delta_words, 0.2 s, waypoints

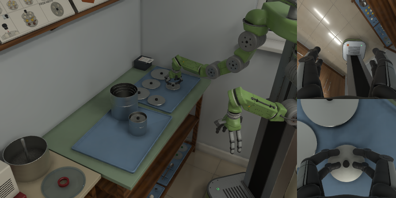R 196 1144 1918, -7 92 40, 98 0 18, 28, tips 19 -22 130, 18 22 131, -18 22 131, -18 -22 131. L 393 949 1049, 0 100 0, -27 0 96, 126, tips 18 74 147, 18 -74 147, -18 -74 147, -18 74 147. Base. Camera 1177, 0 56 83, 100 -1 0

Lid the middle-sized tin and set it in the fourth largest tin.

R left 1 down 4 tipaway 0 close 1t500501501i500500500m500500500r500501500 L right 0 tipaway 0 B500500500
